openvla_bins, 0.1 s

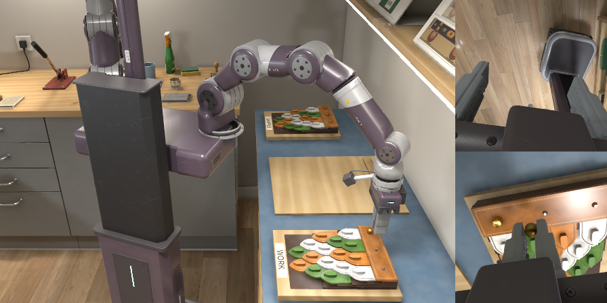R 380 188 1182, 2 87 49, -3 49 -87, 14. L -423 -296 1809, 3 88 48, 92 16 -35, 94. Base. Camera 849, -3 -88 -47

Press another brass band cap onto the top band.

127 132 126 128 128 128 0 128 128 128 128 128 128 255 128 128 128
